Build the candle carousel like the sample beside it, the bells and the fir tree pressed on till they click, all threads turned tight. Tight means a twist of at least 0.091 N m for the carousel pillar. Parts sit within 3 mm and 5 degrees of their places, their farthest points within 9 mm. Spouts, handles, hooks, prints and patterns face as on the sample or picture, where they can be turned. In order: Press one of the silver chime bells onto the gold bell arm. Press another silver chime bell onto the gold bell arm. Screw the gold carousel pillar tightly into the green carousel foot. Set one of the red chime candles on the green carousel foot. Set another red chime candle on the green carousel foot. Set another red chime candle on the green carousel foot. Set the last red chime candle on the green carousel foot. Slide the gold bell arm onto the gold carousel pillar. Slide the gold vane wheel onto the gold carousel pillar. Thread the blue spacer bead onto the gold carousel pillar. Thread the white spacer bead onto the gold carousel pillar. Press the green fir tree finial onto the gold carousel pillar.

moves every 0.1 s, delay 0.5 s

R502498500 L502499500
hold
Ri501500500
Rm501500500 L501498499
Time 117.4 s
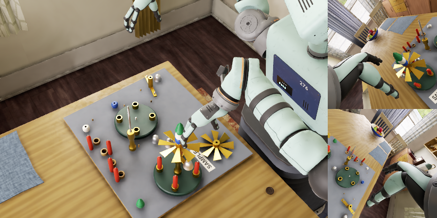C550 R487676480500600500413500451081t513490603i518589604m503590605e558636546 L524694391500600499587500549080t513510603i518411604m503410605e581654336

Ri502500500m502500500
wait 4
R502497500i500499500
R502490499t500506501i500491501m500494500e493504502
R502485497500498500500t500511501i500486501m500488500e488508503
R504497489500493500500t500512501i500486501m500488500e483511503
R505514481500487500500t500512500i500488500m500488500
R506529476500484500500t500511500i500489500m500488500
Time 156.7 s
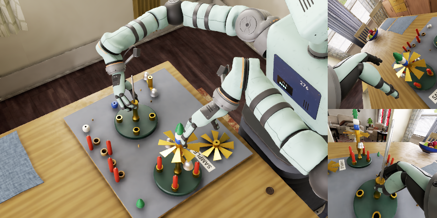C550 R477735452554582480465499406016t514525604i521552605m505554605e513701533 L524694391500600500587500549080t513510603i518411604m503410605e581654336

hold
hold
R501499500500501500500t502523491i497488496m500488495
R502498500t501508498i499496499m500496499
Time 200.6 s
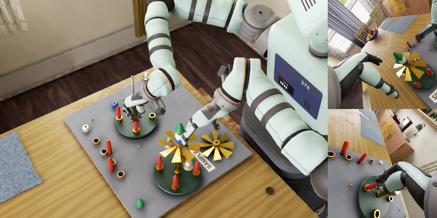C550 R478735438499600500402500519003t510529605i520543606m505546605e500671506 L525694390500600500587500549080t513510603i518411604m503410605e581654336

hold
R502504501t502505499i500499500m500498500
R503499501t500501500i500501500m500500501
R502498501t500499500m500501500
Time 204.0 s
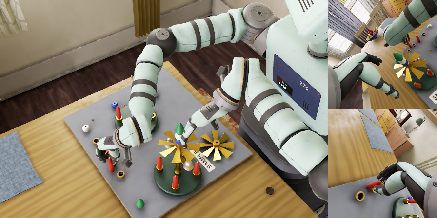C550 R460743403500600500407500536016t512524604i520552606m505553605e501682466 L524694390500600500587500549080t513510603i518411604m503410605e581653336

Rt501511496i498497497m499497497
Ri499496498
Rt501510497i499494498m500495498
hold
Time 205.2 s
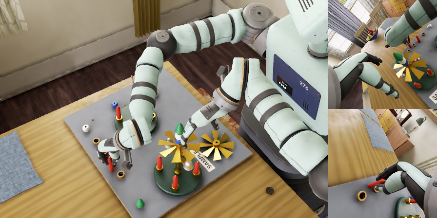C550 R460744403500600500407500536007t512528604i520546605m506548605e501683466 L524694390500600500587500549080t513510603i518411604m503410605e581653336

R517485522500483500500
R519488526501483500500
R522490528501483499500
R525490531500483499500
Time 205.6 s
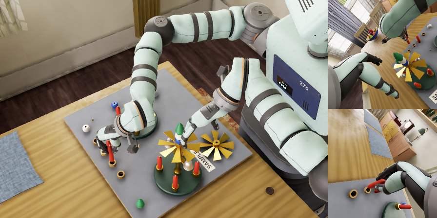C550 R462731406500600500402500519007t512528604i520546605m506548605e499675475 L524694390500600500587500548080t513510603i518411604m503410605e581653336

R528489535500484499500
R528490538501483499500
R527492540501483499500
R524494541500483499500
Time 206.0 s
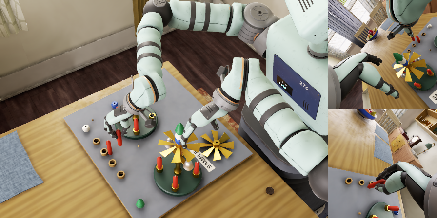C550 R469723415499600500400499493007t512528604i520546605m506548605e498671492 L524694390500600500587500549080t513510603i518411604m503410605e581654336

R520497540500483499500
R515506535501484499500
R512515527501484499500
R508525519500483499500
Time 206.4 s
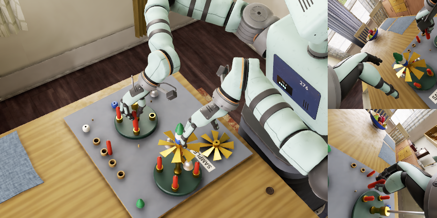C550 R480719430499600500405499468007t512528604i520546605m506548605e503669513 L524694390500600500587500548080t513510603i518411604m503410605e581654336

R505531512500484499500
R503527506500488500500
R502519502500492500500
R502510500500496500500
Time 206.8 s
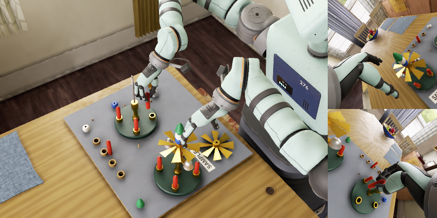C550 R489719447499600500417499445007t512528604i520546605m506548605e515666534 L524694391500600499587500548080t513510603i518411604m503410605e581654336

hold
hold
hold
hold
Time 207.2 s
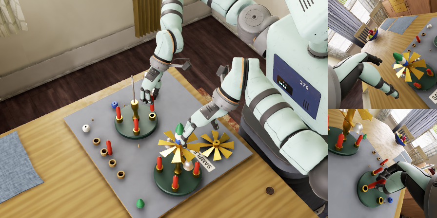C550 R491732453500600500432500427007t512528604i520546605m506548605e520668541 L524694391500600499587500549080t513510603i518411604m503410605e581654336

Rt502510497
R501498499
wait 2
R501501499501500501500
R501503498502500502500
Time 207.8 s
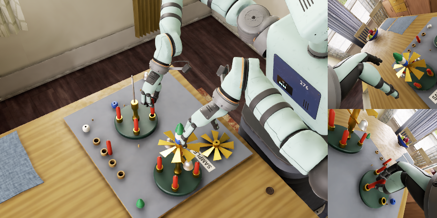C550 R492735453500600500434500425007t512528604i520546605m506548605e520669541 L524694391500600499587500549080t513510603i518411604m503410605e581654336

R501503499501500502500
R502503500
R502502500
R502502500
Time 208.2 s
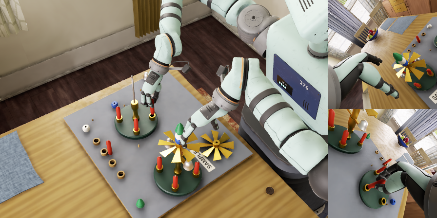C550 R492735453500600500434500425007t513528604i520546605m506548605e519669541 L524694391500600499587500549080t513510603i518411604m503410605e581654336

R501503499
R501503499
hold
hold
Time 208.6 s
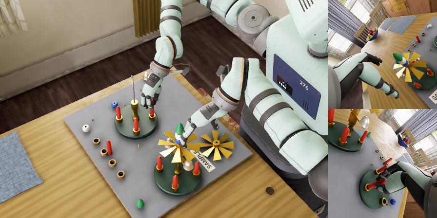C550 R491737453498600501434499425007t513528604i520546605m506548605e518670540 L524694390500600499587500549080t513510603i518411604m503410605e581654336

R501506500t501508498i499496499m499497499e497500496
R501510500t500503500i500499500m500499500e496503497
R501507500t500499500i500501500m500501500
R501500501t500499500i500502500
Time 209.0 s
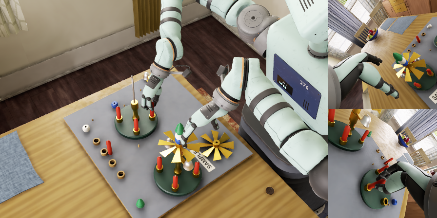C550 R492738452498600501434499425007t513528604i520546605m506548605e518671540 L524694391500600499587500549080t513510603i518411604m503410605e581654336

R501486501500500499500t500498500i500503500m500502500
R501473501499500498500t500498500i500503500m500502500
R502475501t500496500i500506500m500505500
R502484500t500497500i500506500
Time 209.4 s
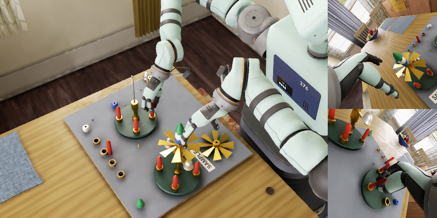C550 R492740452498600501434499425007t513528604i520546606m505548605e517671539 L524694390500600499587500549080t513510603i518411604m503410605e581654336

Rt500499500
Rm500502500
hold
R501498500
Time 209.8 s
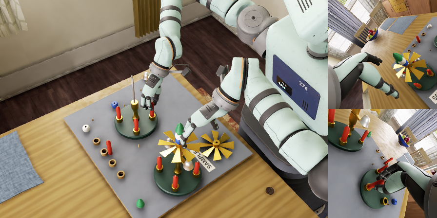C550 R491736453499600500434500425012t513525605i521549606m506550605e519669540 L524694391500600499587500549080t513510603i518411604m503410605e581654336

Rt500504500i499496500m500497500
R501499500t500506500i499494500m500495500
R501501500t500506500i500493500
Rt500505500i500493500m500495500
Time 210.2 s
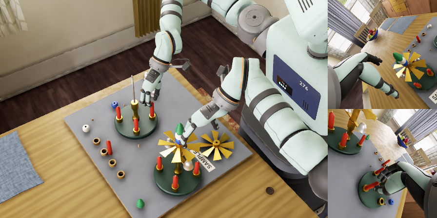C550 R492732453500600500434500425019t513523605i521555606m506555605e520667541 L524694391500600499587500549080t513510603i518411604m503410605e581654336

Rt500505500i500493500m500495500
R501499499t500505500i500493499m500495500
Rt500502500i500497499m500495500
R502500500t500505498i499496499m499498499
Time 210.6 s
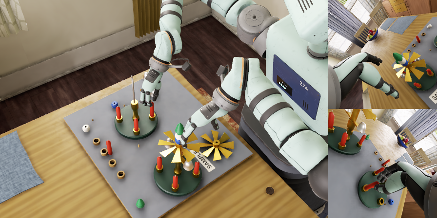C550 R491732453500600500434500425012t513527605i520551606m506552605e520667541 L524694391500600499587500549080t513510603i518411604m503410605e581654336

Rt501511496i499496499m499496497
R501502500m499495497
R500504500t501511496i499495498m500493497
R500507500t502512496i498495498m500492496
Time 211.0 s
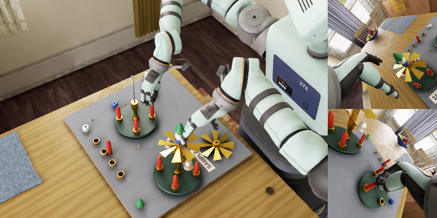C550 R491733453500600500434500425002t513531605i521544606m506547606e520668541 L524694391500600499587500549080t513510603i518411604m503410605e581654336

R501508500t502512496i498495498m500491496
R501509500t502513496m499489495
R501511500t502514495i498494498m499490495
R501511501
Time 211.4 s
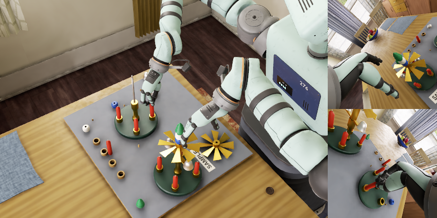C550 R491733453500600500434500425000t512533604i520542606m505548606e520668541 L524694391500600499587500549080t513510603i518411604m503410605e581654336

R501511501
R501511501
R500511501t503514494i498494497
R500512501
